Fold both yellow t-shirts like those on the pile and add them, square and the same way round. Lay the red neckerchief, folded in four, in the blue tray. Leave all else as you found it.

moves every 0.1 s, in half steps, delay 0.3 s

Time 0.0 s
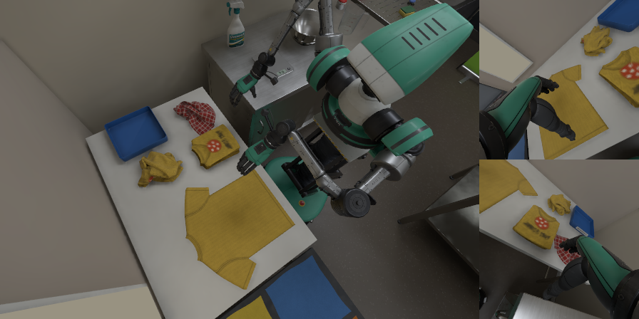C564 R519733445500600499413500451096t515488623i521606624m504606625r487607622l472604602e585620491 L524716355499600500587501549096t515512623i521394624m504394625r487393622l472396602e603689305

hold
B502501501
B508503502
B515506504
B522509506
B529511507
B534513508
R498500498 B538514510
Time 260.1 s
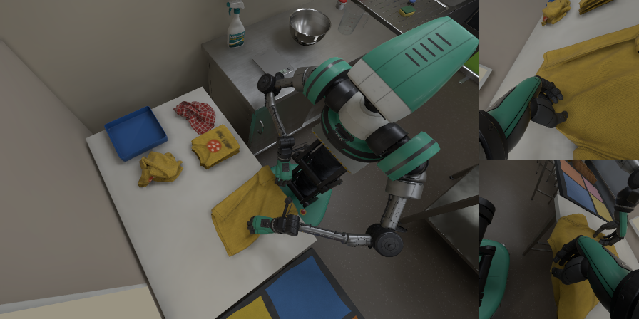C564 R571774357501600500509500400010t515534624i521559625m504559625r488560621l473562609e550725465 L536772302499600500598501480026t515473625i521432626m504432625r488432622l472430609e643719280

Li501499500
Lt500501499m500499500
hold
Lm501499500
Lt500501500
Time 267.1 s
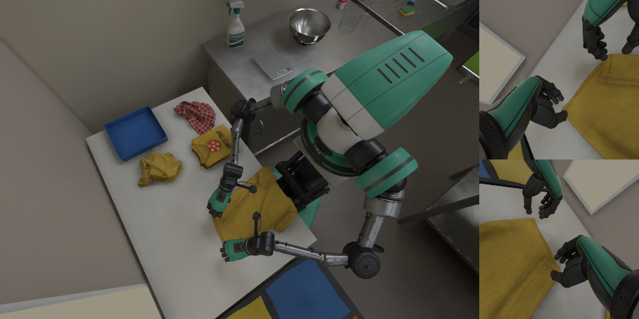C564 R497760314500600497452497412023t515528624i521566625m504566625r488566621l473568609e517726421 L506760277497600500600503509022t515472624i521435625m504435625r488434622l473432609e616717263

R506528502 L500526504500500498500
R506520500 L502518502
L502508502
hold
hold
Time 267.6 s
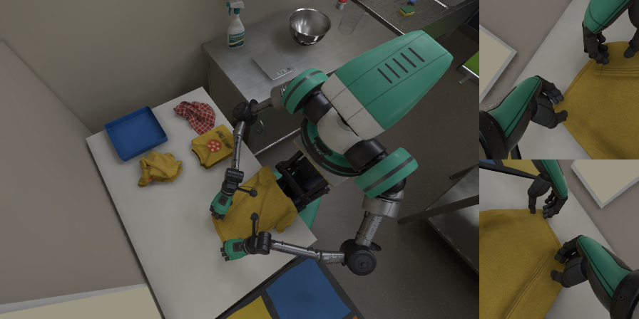C564 R499771314502600500452501412023t515528624i521566625m504566625r488566621l473568609e520729421 L507770278500600500600500509022t515472624i521435625m504435625r488434622l473432609e616720266

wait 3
R500500502 L500500500
R500502502 L500502500
R500504500 L500504500
R500504500 L500504500
R500504500 L500504500
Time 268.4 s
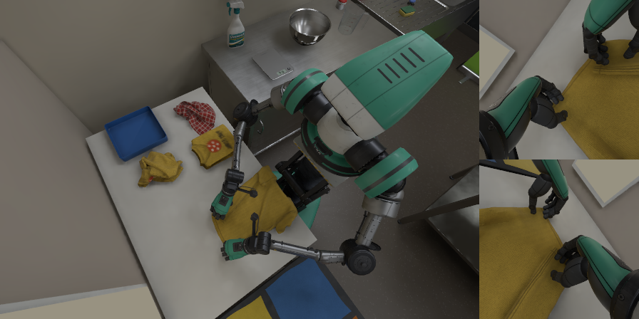C564 R499772315501600500452500412023t515528624i521566625m504566625r488566621l473568609e520729421 L507771278499600500600501509022t515472624i521435625m504435625r488434622l473432609e616720266

L500504500
R500502500 L500506500
R500502500
R500504500 L502504500
R500504500 L502506500i500499500m500499500
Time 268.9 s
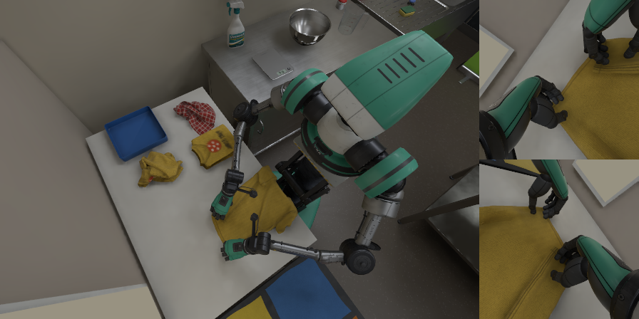C564 R499773314502600500452500412023t515528624i521566625m504566625r488566621l473568609e520730421 L507772278499600500600501509022t515472624i521435625m504435625r488434622l473432609e616721266

Lm499499500
hold
Lt500501501
Li500498501m500499501
Rt501500500
R500502500
Li501498500
R500504500
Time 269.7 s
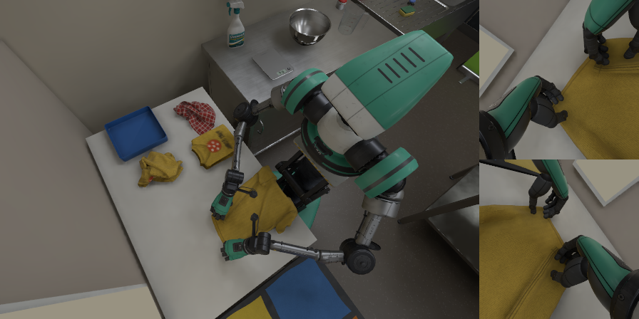C564 R499774315501600500452500412023t515528624i521566625m504566625r488566621l473568609e520730421 L507772278499600500600501509022t515472625i521435626m504434625r488434622l473432609e616721266

hold
Ri500499500 L500504500
Lt500502500
R500504500
Rm500499500 L502506500m501498500
hold
Li499499501
L500504500m500499501
hold
Rt500499501 Li500499500
Rm500501500
hold
R498504496i501500501 L500506496m499500500
R496504492502498500500t500499500 L498506492500498498500
R491504484 L495506484
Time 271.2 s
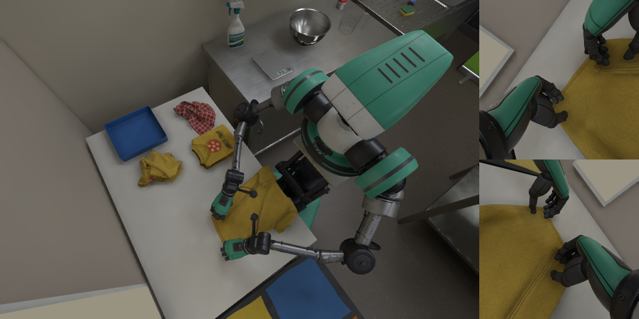C564 R499774315501600500452500412022t515528625i521565625m504566625r488566621l473568609e520730421 L507772278499600500600501509024t515473624i521434626m505434625r488434622l473432609e616721266

R485504478500498500500i500501500 L491506476500496498500
R483504473500498500500 L489506472
R481504473500496500500t501501499i499502500 L489506472500496498500t500500501
R483504473500496500500t501502499i499503500 L489506472m500499501
R483504473500496500500 L489506472500496498500t500499500
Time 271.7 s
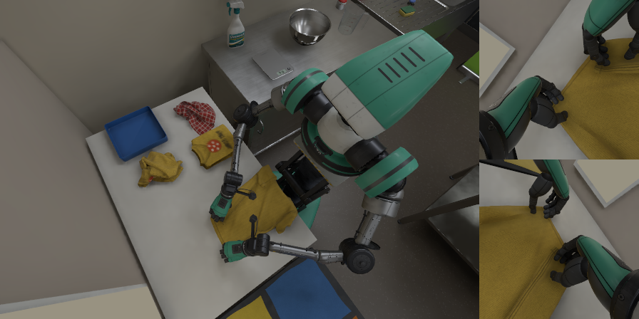C564 R498774312501600500453501412023t515526625i522564626m504566625r488566621l473568609e520730418 L506772276499600500599501511024t515473624i521434625m504434625r488434622l473432609e615721266

R483504473m500501501 L489506472500496500500
R481504473500496500500t500501500 L489506470500496500500
R483504471 L489506470500496500500
R483506473500496500500i501502500 L489506472500496498500
R483506473 L489506472500496498500
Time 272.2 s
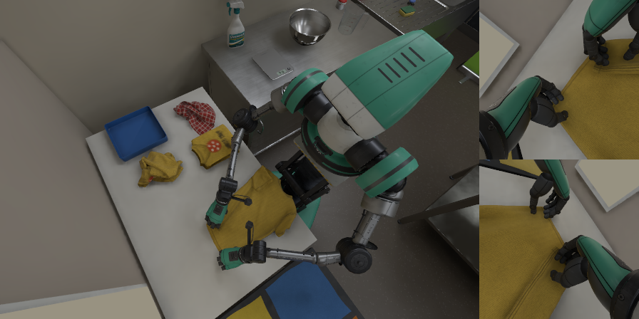C564 R494774304502600500456501410023t515528624i521566625m504566625r488566621l473568609e519728409 L503772268500600500599500514023t516472625i521434625m504435625r488434622l473432609e611719267

R481504473502498500500 L489506472i501499500m501498500
R483506473502496500500i500501501 L489506472498496500500t499500499
R483506473500496500500t499501500 L489506470498496500500
R483506475 L489506472500496498500
R485506476500498500500 L489506476500496498500m499499501
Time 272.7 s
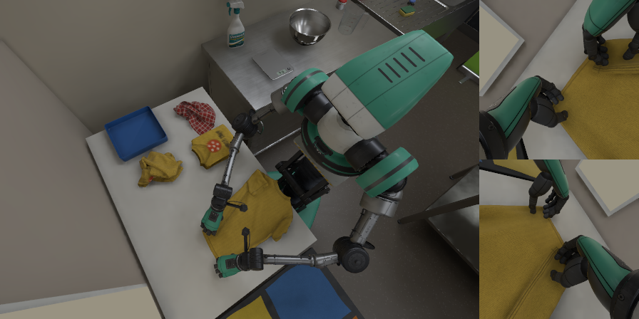C564 R490774297502600501459502409023t515528624i521566625m504565625r488566621l473568609e518726401 L500772262500600500599500517023t515472625i521435625m504434625r488434622l473432609e608718267

R487506480 L491506480t500498500i499500500m499500500r500504500l500504500
R491506484500498500500 L495506484500498500500t501493499i499503500m500501500r500505500l500505500
R494506490m500502500 L498506490t501489497i499505499m500502499
Lt501491498l500503500
Lt500497500m500501500r500502500
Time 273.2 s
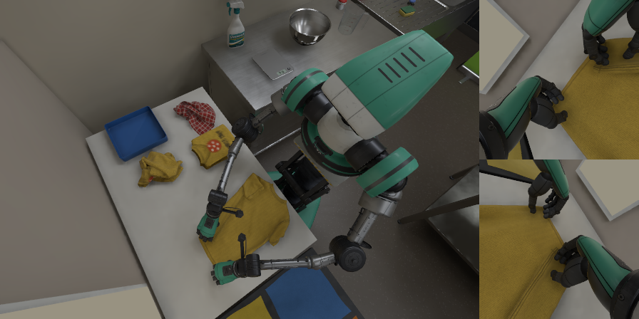C564 R487774292502600501461502408022t515528624i521565625m504565625r488566621l473568609e519724395 L497772257500600500598500519022t515472624i522435625m504434625r488435622l473433609e605717268

Rt501501500i500502500 L500504498t500503501i500499500
Lt499504501i500499501m500500501l500501500
Rm500501501 Lt499504501r500501500l500501500
Lt500503501i500498501
Ri500502501 Lr500501500l500501500
Lt500502501
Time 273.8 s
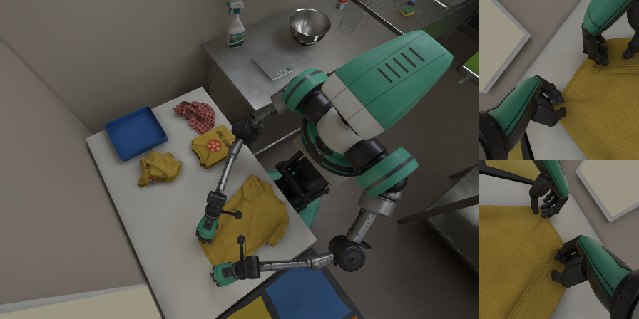C564 R486774290502600501462501408023t515528624i521566625m504566625r488566621l473568609e519723394 L497772255500600500598500520014t515467623i521440625m504437625r488441622l472439609e605717268

hold
Lr500501500l500501500
Rt501500500 L502508498
hold
hold
L500510498
hold
Ri500501500 Lm500500501
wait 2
R496500500 Li500499501
R494500502502502500500 Lr500501500
R490502504502506500500t500499500 Ll500501500
